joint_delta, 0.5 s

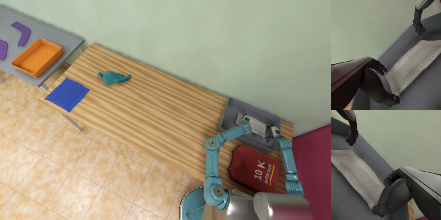R joints 72 11 -43 67 22 -65 30, 739 -110 78, 21 3 -98, 97 12 21, 75, tips 15 2 124, 21 92 125, 4 92 125. L joints 83 17 -66 66 34 -59 43, 739 99 76, 20 -3 -98, -97 12 -20, 75, tips 15 -2 124, 21 -92 125, 4 -91 125. Torso joints 210. Base. Camera -25 567 1296, 43 11 -90, 40 -91 8

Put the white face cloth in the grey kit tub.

R522523498574517433517501t500500500i500500500m500500500 L522527518578509437512501t500500500i500500500m500499500 B500500500
